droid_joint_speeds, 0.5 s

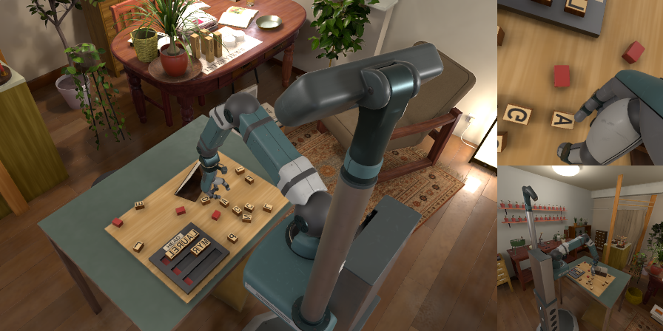R joints 12 64 88 34 -75, 524 -128 76, -34 -52 -78, 32 72 -62, 20, tips 15 22 124, 15 72 126, 6 43 74. Torso joints 800. Base. Camera -179 559 1247, 45 -53 -72, -75 -66 3

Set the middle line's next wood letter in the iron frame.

[0.43, 0.07, -0.22, -0.42, 1.32, 0.79, 0.000, 0.000, 0.000, 0.000, 0.000, 0.000, 0.000, 0.000, 0.000, 0.000, 0.000, 0.000, 0.000]
